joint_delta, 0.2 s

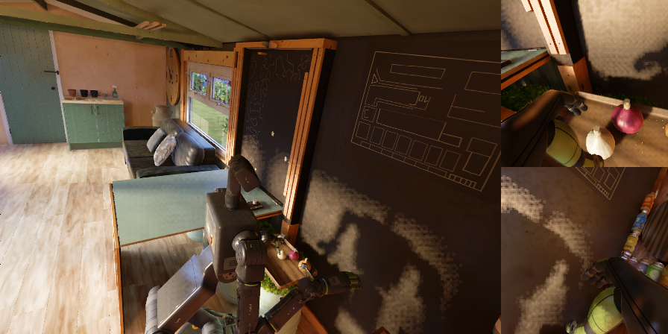R joints -8 20 6 132 2 -38 31, 488 -282 930, 77 7 -63, 63 -19 75, 70, tips 15 4 124, 21 89 125, 4 90 125, -12 90 122, -28 92 108. L joints -3 16 -12 102 -24 -60 86, 478 281 673, 43 -13 -89, -56 -82 -15, 76, tips 15 -2 125, 24 -92 126, 6 -92 125, -10 -40 66, -21 -39 60. Torso joints 367. Base. Camera -279 -902 1761, 35 86 -37, 94 -33 11

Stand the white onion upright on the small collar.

R500500500500500500500499t500499500i500500500m500499501r500500500l500500500 L512479494441469539524501t500500500i500500500m500500500l500500500
